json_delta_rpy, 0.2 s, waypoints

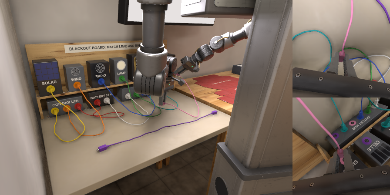R 649 0 153, 44 61 -66, -35 79 50, 14. L 419 145 55, 4 7 -100, -68 74 2, 14. Base. Camera -432 357 437, 92 -14 -38, -14 -99 2

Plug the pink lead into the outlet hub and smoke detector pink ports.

{"right": {"position": {"x": 0.0, "y": -0.2, "z": 0.1}, "grip": 0.00}, "left": {"position": {"x": 42.1, "y": -16.3, "z": 2.4}, "rotation": {"roll": -5.6, "pitch": -2.1, "yaw": -6.9}, "grip": 0.00}, "base": {"forward": -0.1, "left": 0.0, "turn_left": 0.0}}
